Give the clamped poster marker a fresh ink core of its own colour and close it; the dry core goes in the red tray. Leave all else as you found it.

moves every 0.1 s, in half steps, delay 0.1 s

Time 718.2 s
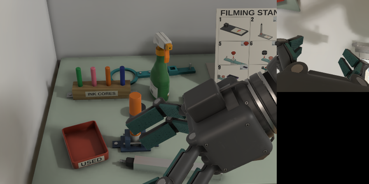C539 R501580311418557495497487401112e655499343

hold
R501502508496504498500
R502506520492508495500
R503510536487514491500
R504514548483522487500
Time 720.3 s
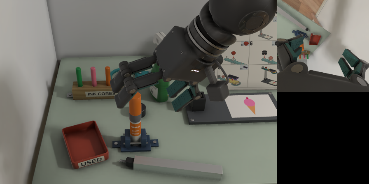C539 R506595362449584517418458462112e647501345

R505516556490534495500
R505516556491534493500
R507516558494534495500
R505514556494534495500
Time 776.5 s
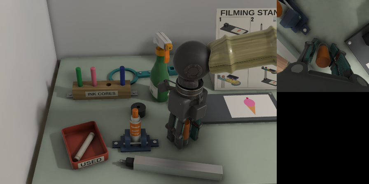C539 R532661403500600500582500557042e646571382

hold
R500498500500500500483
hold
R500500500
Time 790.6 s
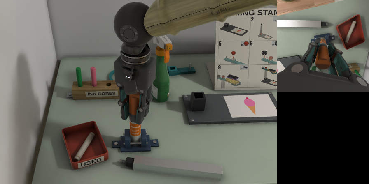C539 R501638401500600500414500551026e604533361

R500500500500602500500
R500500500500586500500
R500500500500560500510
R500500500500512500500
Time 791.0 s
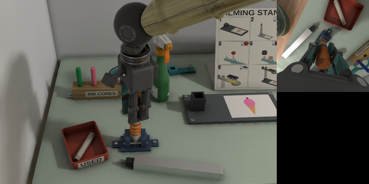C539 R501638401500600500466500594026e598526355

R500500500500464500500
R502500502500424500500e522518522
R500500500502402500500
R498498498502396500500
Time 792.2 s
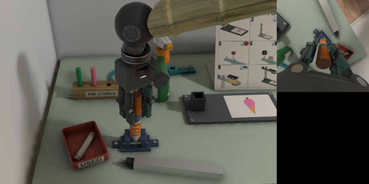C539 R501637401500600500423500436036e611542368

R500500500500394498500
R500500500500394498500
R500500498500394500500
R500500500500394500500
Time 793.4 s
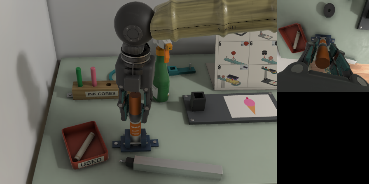C539 R501637401500600500600500503036e617562377

R500500500500394500500
R500500500502394500500
R500500498502398498500
R500500500502414498500
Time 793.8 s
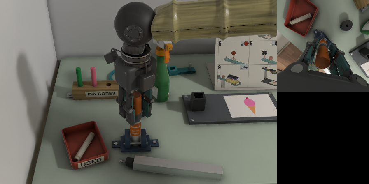C539 R501638401500600500575500566036e618565378

R500498500500436500500
R500498500500464500500
R500500500
hold
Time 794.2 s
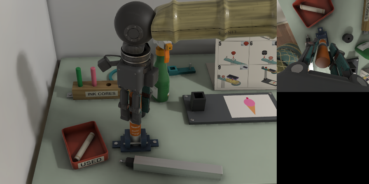C539 R501637401500600500543500590036e618567378

hold
R500500500500522500486
R500500498500546500500
R500500498500574500500e491452487
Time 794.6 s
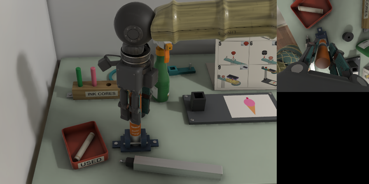C539 R501638401500600500558500582026e618567378

R500500500498594500500
R500500500500604500500e491458487
R500500500500606500495
R500500500500606502500
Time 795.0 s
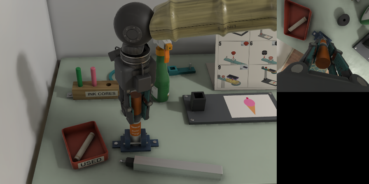C539 R501638401500600500595500531026e616559376

R500500500500604502500
R500500500498606502500
R500500500498606502500
R500500500500606502500
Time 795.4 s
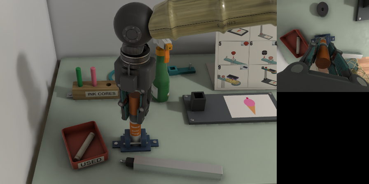C539 R501638401500600500584500446026e615552373

R500500500500604500500e489466485
R500500500500604500500
R500500500500606502500
R500500500500606502500
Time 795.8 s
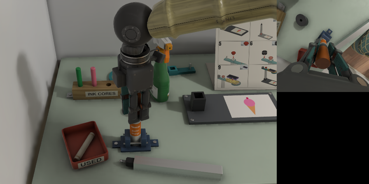C539 R501638401500600500531500405026e612547371

R500500500500608500500
R500500500500606500500e482464477
R500500500500600502500
R500500500500596500500e489480487
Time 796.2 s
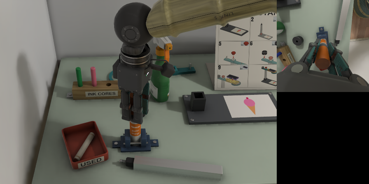C539 R501638401500600500454500411026e610541367

R500500500498600500500
R500500500498608502500
R500500500500610500500
R500500500500610500500e471462468
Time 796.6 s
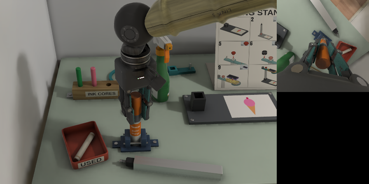C539 R501638401500600500405500468026e606536364

R500500500500610502500
R500500500500610500500
R500500500500610500500
R500500500500610502500e463466459
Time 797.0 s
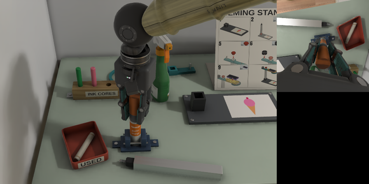C539 R501638401500600500412500548026e600528357

R500500500500612500500
R500500500500604500500
R500500500500564500500
R500500500502522500500
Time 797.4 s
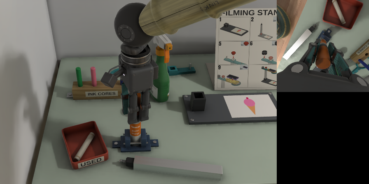C539 R501638401500600500470500595026e592522349

hold
R500500500500500500500
hold
R500500500500496500510
R500500500500474500500e526518528
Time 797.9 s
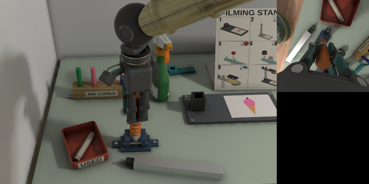C539 R501638401500600500474500596026e591521347

R500500500500448500500e553538556
R502500502502422500500
R500500500502402500500
R498498496500392500500
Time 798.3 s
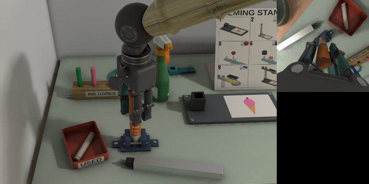C539 R501638401500600500434500575036e599527356

R500500500500390500500
R502502502500390500500
R500500498500390500500
R498498498502392500500
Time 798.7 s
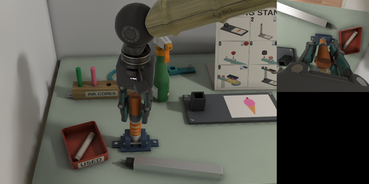C539 R501638401500600500400500503036e606535363

R500500500502390500500
R500500500500390498500
R500502500500392498500
R500502500500392500500
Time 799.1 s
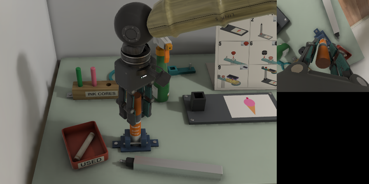C539 R501638401500600500430500429036e611543369

R500500500502390500500
R500500498502392500500
R498498498500396500500
R500500500500396500500
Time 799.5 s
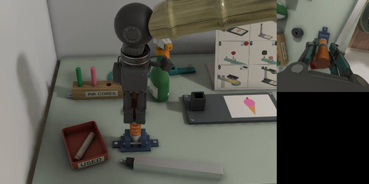C539 R501638401500600500502500400036e614550372

R500500500500396500500e505520508
R500500500502396498500
R498498498502394498500
R500500500500394500500
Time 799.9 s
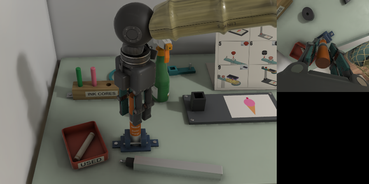C539 R501638401500600500579500438036e616556375

R500502500500396500500
R500502500502396500500
R500498498502396500500
R500498500500396498500
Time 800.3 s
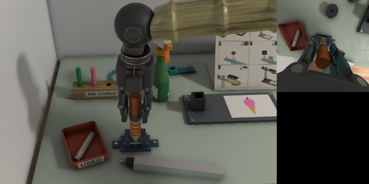C539 R501638401500600500600500502036e617560376

R500500500500396498500
R498500498502404500500
R500500498502422500500
R500500500500446500500
